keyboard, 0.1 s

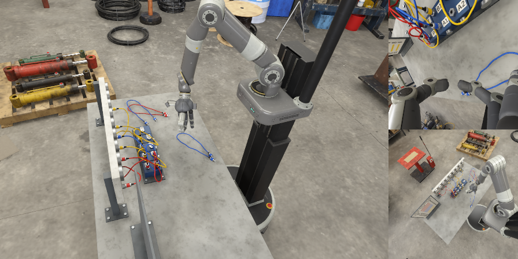R 17 995 1021, 1 83 -56, 19 55 81, 18, tips 0 -21 158, 30 124 157, 0 20 160, -30 123 159. Base. Camera 1989, 5 69 72, 100 -8 0

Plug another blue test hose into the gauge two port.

> d18 f5 s3 i2 e5 l6
